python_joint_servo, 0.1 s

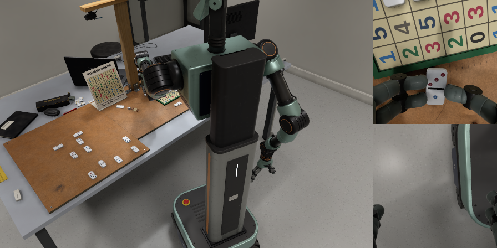R joints -46 10 78 14 -31 -89, 3 -310 446, 0 0 -100, 9 100 0, 126, tips 0 -75 146, 12 74 147, -12 74 147. L joints 45 -9 54 -5 -104 10, 611 152 788, -8 -1 -100, -99 -8 8, 18, tips 0 19 130, 12 -16 130, -12 -16 131. Torso joints 656. Base. Camera -871 509 1793, 71 -29 -64, -40 -92 -3
right.servo_j([-0.807, 0.175, 1.353, 0.238, -0.549, -1.560])
right.gripper.move(0.126)
right.move_thumb(0.000, -0.075, 0.146)
right.move_index(0.012, 0.074, 0.147)
right.move_middle(-0.012, 0.074, 0.147)
left.servo_j([0.779, -0.156, 0.949, -0.093, -1.810, 0.178])
left.gripper.move(0.018)
left.move_thumb(0.000, 0.019, 0.130)
left.move_index(0.012, -0.016, 0.130)
left.move_middle(-0.012, -0.016, 0.131)
torso.move(0.656)
base.move(0.000, 0.000, 0.000)

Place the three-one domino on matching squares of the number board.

right.servo_j([-0.807, 0.175, 1.353, 0.239, -0.550, -1.561])
left.servo_j([0.781, -0.156, 0.945, -0.094, -1.809, 0.179])
left.gripper.move(0.003)
left.move_thumb(0.000, 0.016, 0.128)
left.move_index(0.012, -0.013, 0.128)
left.move_middle(-0.012, -0.014, 0.130)
base.move(0.027, -0.055, 0.055)
